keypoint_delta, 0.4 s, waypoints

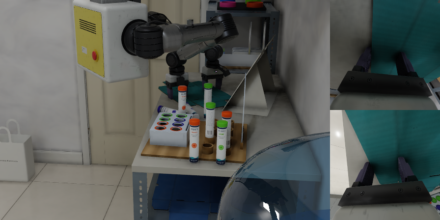R 56 654 2037, 3 100 2, 91 -4 41, 62. L 226 654 2152, -4 100 -1, -91 -4 -41, 62. Base. Camera 1528, 0 34 94, 100 0 0

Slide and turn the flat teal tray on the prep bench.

R515501479511500495491499511 L488501501507499488488501504 B500500500
